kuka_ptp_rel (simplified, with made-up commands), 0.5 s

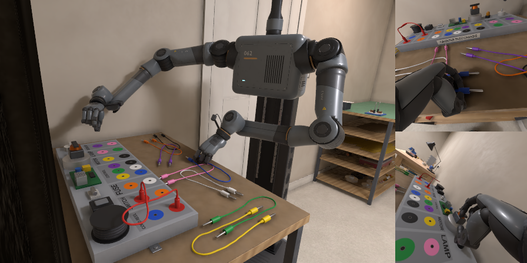R joints 40 82 -83 63 22 52 57, 596 -474 134, 37 34 -86, 66 56 50, 9, tips 17 28 108, 26 64 109, 6 44 75, -13 40 67. L joints 28 20 -93 108 -11 -73 115, 300 -161 -1, -11 -40 -91, -99 2 11, 0, tips 16 -34 107, 25 -56 108, 6 -44 71, -13 -41 64. Torso joints 751. Base. Camera 1086 384 408, -78 -56 -28, -60 80 4

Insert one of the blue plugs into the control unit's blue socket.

R: PTP_REL {A1 -0.03, A2 0.08, A3 0.03, A4 0.15, A5 0.02, A6 -0.07, A7 -0.05}
L: PTP_REL {A1 0.30, A2 0.15, A3 1.09, A4 3.09, A5 1.05, A6 -2.71, A7 -1.50}
L: SET_thumb({thumb_x -0.2, thumb_y -0.1, thumb_z 0.6})
L: SET_index({index_x -0.1, index_y 0.2, index_z 1.0})
L: SET_middle({middle_x 0.0, middle_y -0.1, middle_z -4.4})
L: SET_ring({ring_x -0.1, ring_y -0.7, ring_z -3.7})
